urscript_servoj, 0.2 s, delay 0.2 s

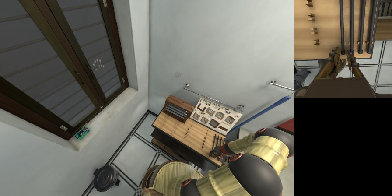R joints 48 43 46 78 1 12 -29, 374 -382 54, 0 0 -100, -35 -94 0, 21. Torso joints 500. Base. Camera 53 202 1158, 62 14 -77, 22 -97 0
servoj([0.8404, 0.7491, 0.8045, 1.3663, 0.0150, 0.2137, -0.5001])
rq_move(214)
set_torso([0.500])
set_base([0.000, 0.000, 0.0000])

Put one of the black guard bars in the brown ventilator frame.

servoj([0.8360, 0.7717, 0.8026, 1.3501, -0.0216, 0.2152, -0.4598])
set_base([0.000, 0.000, 0.0001])
